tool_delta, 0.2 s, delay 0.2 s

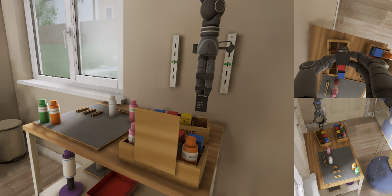R 209 99 586, 0 100 0, -32 0 -95, 35, tips 0 -29 176, 15 28 178, -15 29 178. Base. Camera 300, 1 24 97, 100 -4 0

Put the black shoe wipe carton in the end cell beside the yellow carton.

R506500514500501500485t500506499i500494498m500496498 B500500500
